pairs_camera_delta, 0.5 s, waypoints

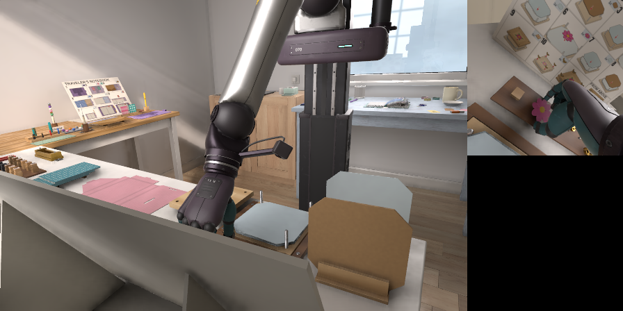R -26 170 479, 7 95 31, -46 31 -83, 33, tips 15 13 124, 15 79 126, 7 43 74, -10 40 66, -21 39 59. Base. Camera 331, -6 -95 -31

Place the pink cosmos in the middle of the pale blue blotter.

position x=+2 y=-6 z=-2 rotation rx=-0.3 ry=+0.2 rz=+0.1 grip=-15 thumb thumb_x=+0 thumb_y=+4 thumb_z=+0 index index_x=+0 index_y=-3 index_z=+0 middle middle_x=+0 middle_y=+0 middle_z=-3 ring ring_x=+0 ring_y=+1 ring_z=-3 little little_x=+0 little_y=+0 little_z=-2 | base forward=+0 left=+0 turn_left=+0.0
